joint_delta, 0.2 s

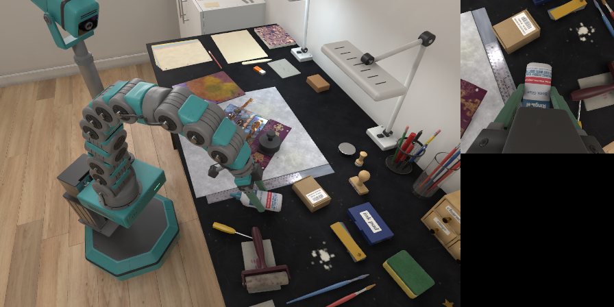R joints -2 6 2 16 4 24 -16, 656 30 798, 42 11 -90, 26 -96 0, 54. Torso joints 210. Camera 772 -427 1513, -29 60 -75, 90 44 1

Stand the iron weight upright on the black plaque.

R476506522492495509411493
